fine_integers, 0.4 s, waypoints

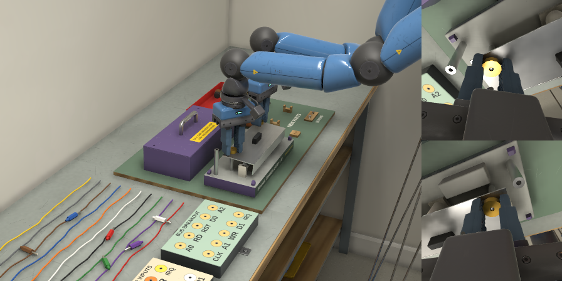R 497 -202 110, 0 0 -100, -64 -76 0, 22. L 591 -36 109, 0 0 -100, -93 -37 0, 23. Base. Camera 788 1435 873, -9 -89 -45, -100 8 2
49747,-20172,11016,-29486,10773,21,2201,59132,-3646,10857,-25990,17635,-9,2340,0,0,0

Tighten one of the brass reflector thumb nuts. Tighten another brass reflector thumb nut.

49767,-20155,11002,-21482,22888,7,0,59162,-3654,10819,-15399,27436,47,39,8,-4,0
